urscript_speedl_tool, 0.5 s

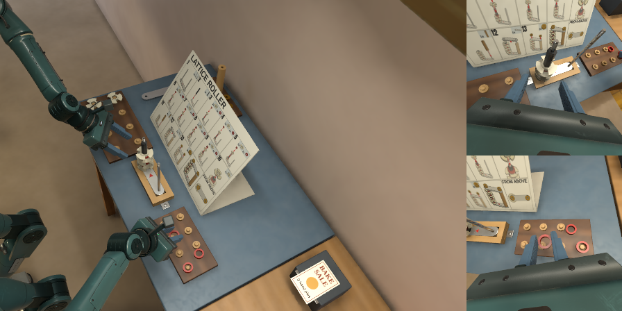R -20 1044 477, 50 70 50, 71 0 -71, 26. L -188 1011 735, 71 71 -1, -2 0 -100, 62. Base. Camera 1131, 11 81 58, 99 -13 0

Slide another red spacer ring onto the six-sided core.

speedl(in_tool([0.109, -0.182, -0.066, 0.00, 0.00, 0.00]), a=5) # right
rq_move(255) # right
speedl(in_tool([0.013, -0.123, -0.109, -0.35, 0.01, 0.35]), a=5) # left
rq_move(112) # left
set_base([0.000, 0.000, 0.000])
